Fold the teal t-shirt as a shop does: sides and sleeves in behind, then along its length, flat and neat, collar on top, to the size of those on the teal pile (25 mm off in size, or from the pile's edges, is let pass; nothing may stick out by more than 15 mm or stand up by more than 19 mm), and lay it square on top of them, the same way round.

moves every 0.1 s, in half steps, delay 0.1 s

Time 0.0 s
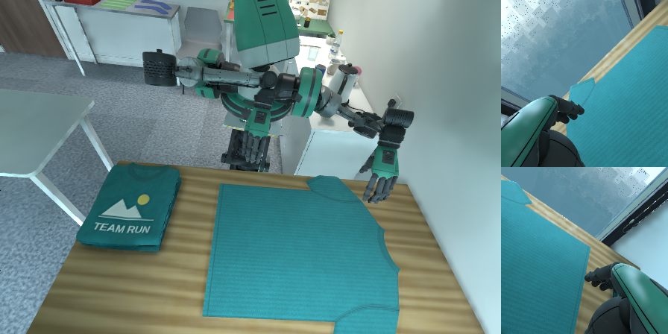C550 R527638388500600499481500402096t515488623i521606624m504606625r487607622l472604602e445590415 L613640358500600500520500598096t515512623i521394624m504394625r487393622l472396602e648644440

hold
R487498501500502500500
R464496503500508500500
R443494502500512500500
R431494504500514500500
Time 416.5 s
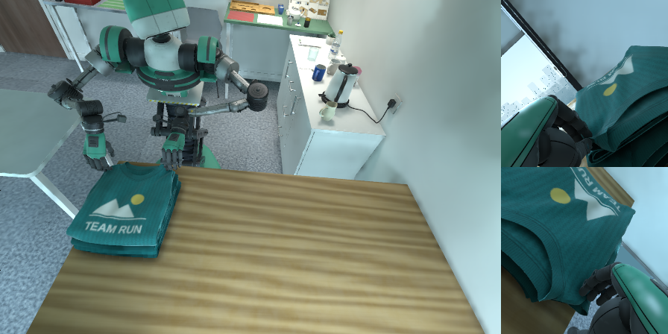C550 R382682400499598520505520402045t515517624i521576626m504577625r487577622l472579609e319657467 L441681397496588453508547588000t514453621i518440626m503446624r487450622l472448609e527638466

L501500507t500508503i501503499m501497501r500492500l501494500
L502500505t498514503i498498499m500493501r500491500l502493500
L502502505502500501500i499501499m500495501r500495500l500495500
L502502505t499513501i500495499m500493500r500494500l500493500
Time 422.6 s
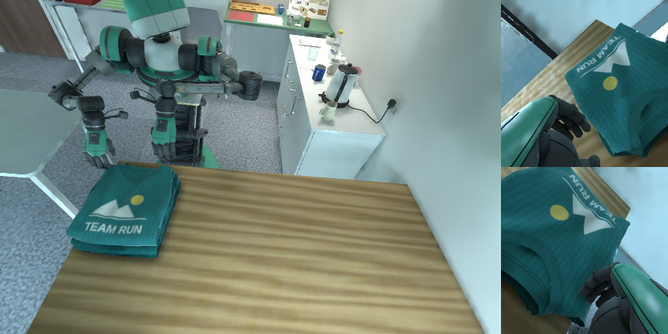C550 R386677397499598519505519402038t515520624i521573625m504573625r487574622l472576609e323656463 L442655394501599514509486599033t515477624i521429625m504429625r487428622l472426609e516620455

R500520500
R500518500503500499500
R499516502t500499500i500501500
R500514500
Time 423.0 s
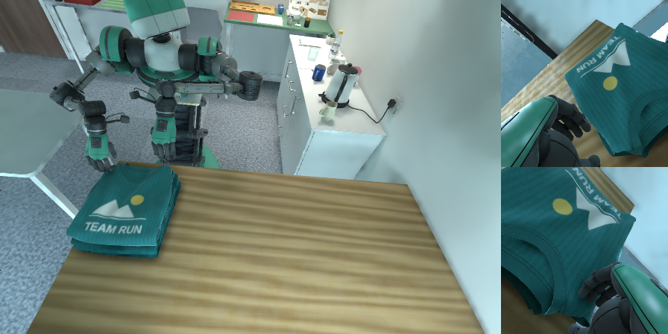C550 R386681397499598521505521402039t515520624i521574625m504574625r487575622l472577609e323657463 L442655394501599514509486599033t515477624i521429625m504429625r487428622l472426609e516620455

R500512500
R500508500
hold
R499500502
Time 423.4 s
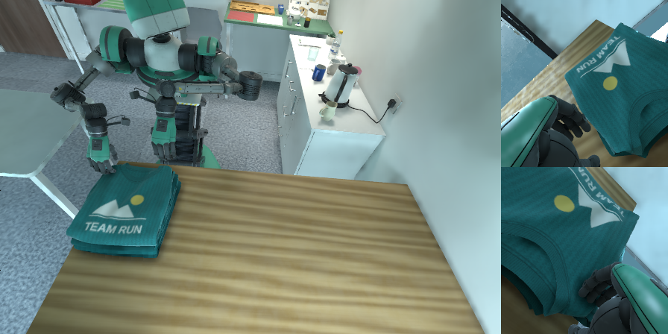C550 R386683397499598521505521402040t515519624i521574625m504574625r487575622l472577609e323658464 L442655394501599514509486599033t515477624i521429625m504429625r487428622l472426609e516620455

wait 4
R500502500
R498502499
R497502501
hold
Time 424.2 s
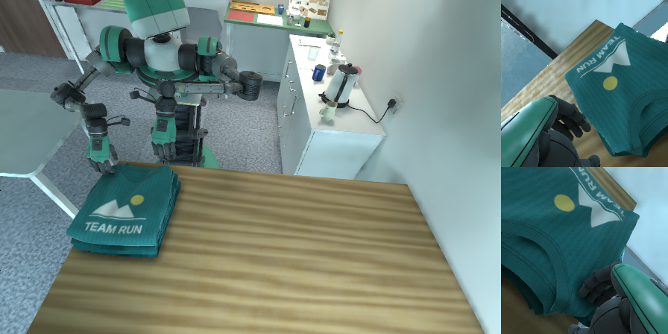C550 R386683397499598521505521402040t515519624i521574625m504574625r487575622l472577609e323658464 L442655394501599514509486599033t515477624i521429625m504429625r487428622l472426609e516620455

R497500501m499501500
R496500500
R495500502
R495500502
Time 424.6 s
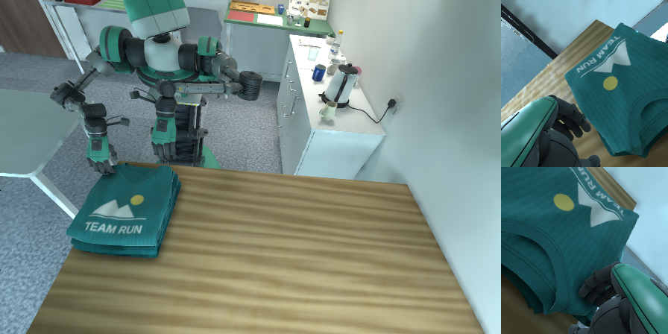C550 R386683397499598521505521402040t515519624i521574625m503575625r487575622l472577609e322658465 L442655394501599514509486599033t515477624i521429625m504429625r487428622l472426609e516620455

R495500502
R493500501
R493500501m501500501
R493500501i500500501
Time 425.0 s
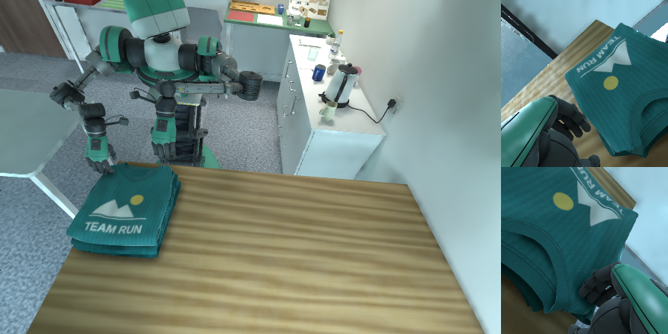C550 R384683397499598521505521402040t515519624i521574625m503575625r487575622l472577609e322658465 L442655394501599514509486599033t515477624i521429625m504429625r487428622l472426609e516620455

R493500501
R495500502
R495500502
R495500502
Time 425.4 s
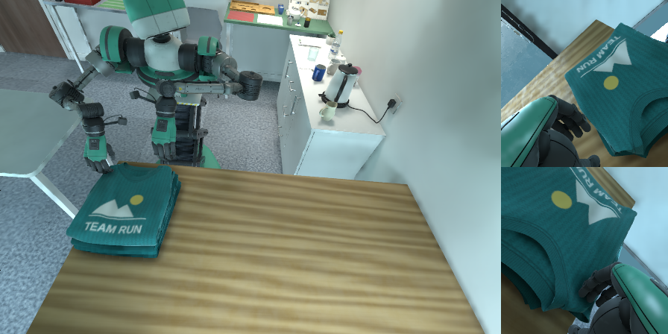C550 R383683398499598520505520402040t515519624i521574626m504575626r487575622l472577609e321658466 L442655394501599514509486599033t515477624i521429625m504429625r487428622l472426609e516620455

R495500502i499500499
Rm499500499
hold
Rm499499499
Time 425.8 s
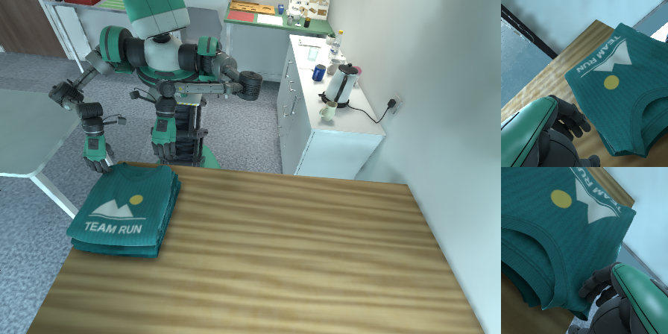C550 R383683398499598520505520402040t515519624i520574625m503574625r487575622l472577609e320658466 L442655394501599514509486599033t515477624i521429625m504429625r487428622l472426609e516620455

hold
R500500500
hold
Rm501500500
Ri501500500
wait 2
R500496500e496492498
R500492500
R500486500
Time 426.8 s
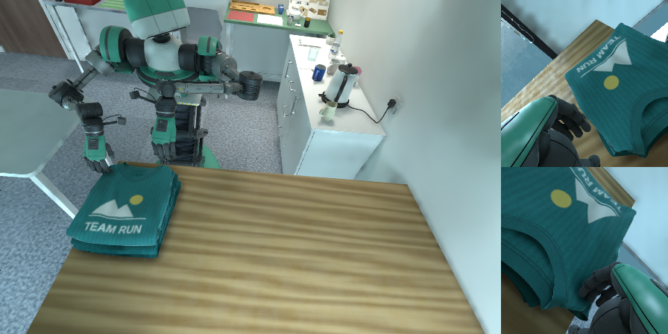C550 R383683398499598520505520402040t515519624i521574625m504574625r487575622l472577609e320657466 L442655394501599514509486599033t515477624i521429625m504429625r487428622l472426609e516619455

R499484502
R500482500497500501500
R500480500
R500478500
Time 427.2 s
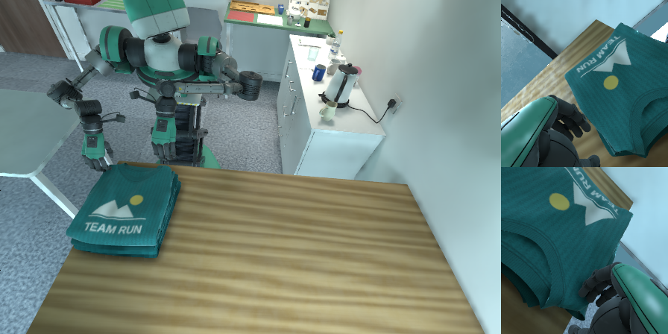C550 R383680398499598520505520402040t515519624i521574625m504574625r487575622l472577609e320655465 L442655394501599514509486599033t515477624i521429625m504429625r487428622l472426609e516619455

R500474500
R501474498498500499500
R501472498
R501472498498500499500
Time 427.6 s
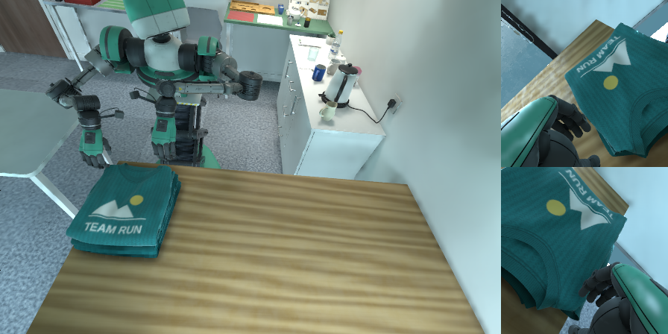C550 R383675398499598519505519402040t515519624i521574625m504574625r487575622l472577609e321654464 L442655394501599514509486599033t515477624i521429625m504429625r487428622l472426609e516619455

R501470498498500499500t500501500
R503470497498500499500t500503500i500499500
R504468495497500501500t500500501i499500500r500499500
R502468494497500501500t500504500i500499500l500499500
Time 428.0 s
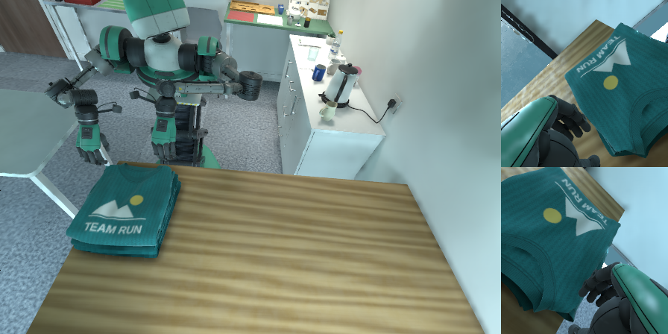C550 R383669397499598518505518402038t515521624i521574625m504574625r487575622l472577609e322652462 L442655394501599514509486599033t515477624i521429625m504429625r487428622l472426609e516619455

R502468494t500500501i500500501l500501500
R505470493498500499500t500500499i500499500m500499500l500499500
R505468493t500499500m500500501r500499500
R505472493498500499500m500498501l500498500
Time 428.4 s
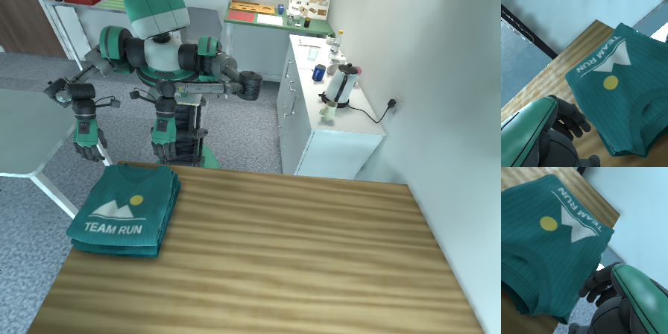C550 R384663396499599516505516401037t515521624i521573625m504574625r487574622l472576609e323649460 L442655394501599514509486599033t515477624i521429625m504429625r487428622l472426609e516619455

R505472493t500501500i500499500m500499500l500499500
R505474493497500501500t500503499l500499500
R504474495t500501500i500501500m500499500r500499500
R502478494498500499500t500503500i500499500m500499500l500499500
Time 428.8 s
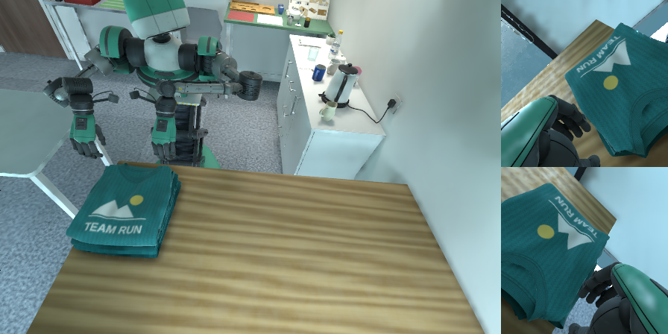C550 R385657394499599515505515401035t515523624i521572625m504573625r487573622l472575609e325647458 L442655394501599514509486599033t515477624i521429625m504429625r487428622l472426609e516619455

R502482494t501507499i500496500m500497500
R502486496t500499500i500499500m500499500
hold
R502498501
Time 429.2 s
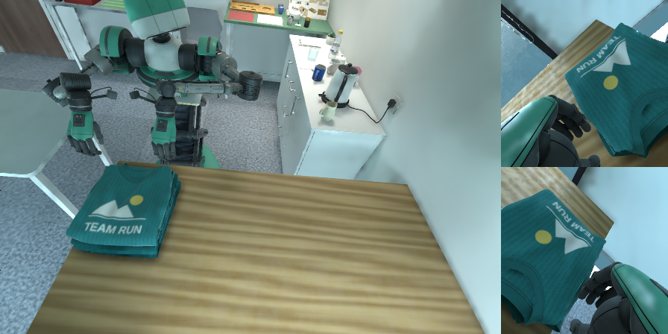C550 R385654393499599514505514401030t515526624i521570625m504571625r487572622l472574609e326646457 L442655394501599514509486599033t515477624i521429625m504429625r487428622l472426609e516619455

hold
hold
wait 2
B503500500
B509500500
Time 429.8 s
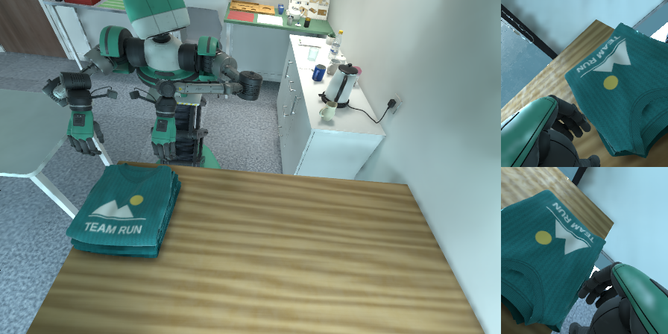C550 R385654393499599514505514401034t515522624i521572625m504571625r487572622l472574609e326646456 L442655394501599513509486599033t515477624i521429625m504429625r487428622l472426609e516619455

B515500500
R500502496500500500500 B520500500
L500502496502500501500 B525500500
B529500500
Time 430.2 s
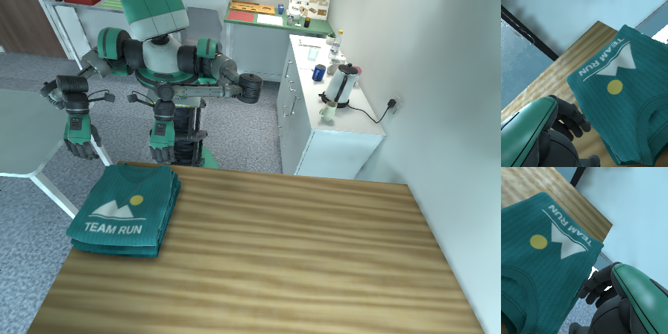C550 R385654386499599514505514401034t515522624i521572625m504571625r487572622l472574609e326646449 L442655387501599514509486599033t515477624i521429625m504429625r487428622l472426609e516620447

B533500500
B535500500
B538500500
B539500500
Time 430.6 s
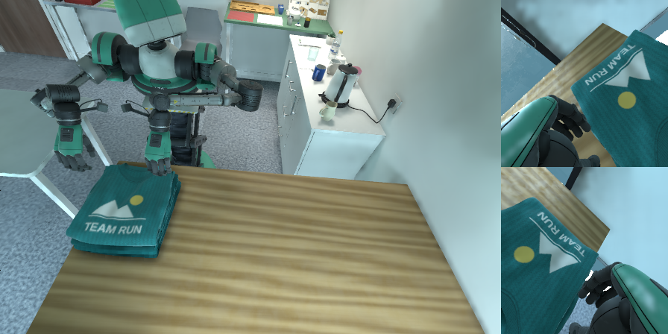C550 R385654371499599514505514401034t515522624i521572625m504571625r487572622l472574609e326646435 L442655372501599514509486599033t515477624i521429625m504429625r487428622l472426609e516619433

L500500500 B540500500
B539500500
R500500500 B538500500
B536500500
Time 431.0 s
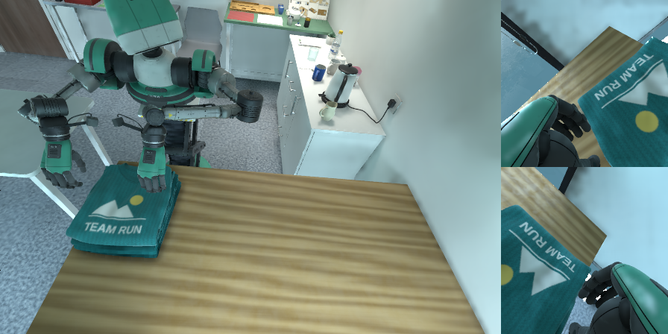C550 R385654355499599514505514401034t515522624i521572625m504571625r487572622l472574609e325646418 L441655356501599514509486599033t515477624i521429625m504429625r487428622l472426609e515620417

B533500501
B529500501
B525500500
B521500499
